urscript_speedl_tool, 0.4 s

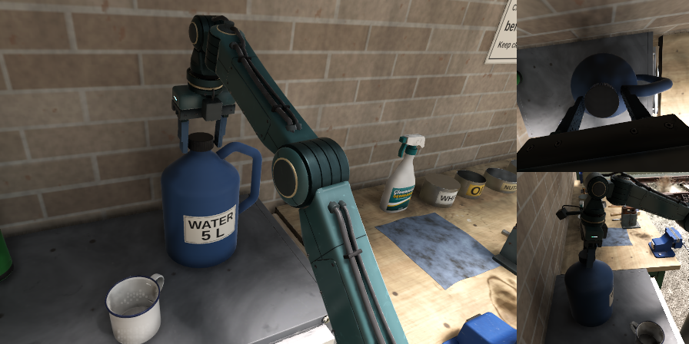R -97 283 635, -9 98 15, 85 0 52, 65. Camera 548, 3 47 88, 100 -7 0

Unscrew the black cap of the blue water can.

speedl(in_tool([0.001, 0.001, 0.003, 0.00, 0.00, 0.00]), a=5)
rq_move(198)
